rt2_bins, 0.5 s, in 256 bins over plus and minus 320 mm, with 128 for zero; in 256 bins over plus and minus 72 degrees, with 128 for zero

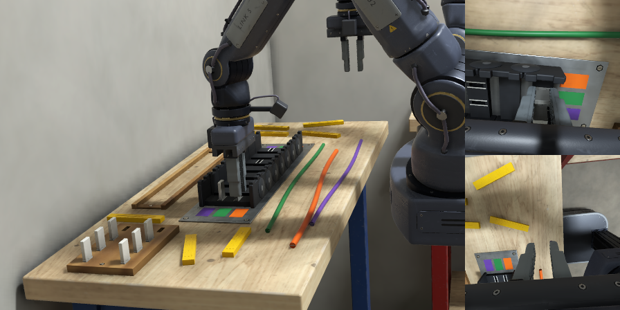R 297 -361 171, 0 0 -100, -100 2 0, 20. L 438 164 35, 1 0 -100, 1 100 0, 19. Base. Camera 42 1360 421, 31 -92 -25, -95 -30 -8

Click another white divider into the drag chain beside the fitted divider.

0 128 128 128 128 128 128 208 128 128 133 128 128 128 255 128 128 128
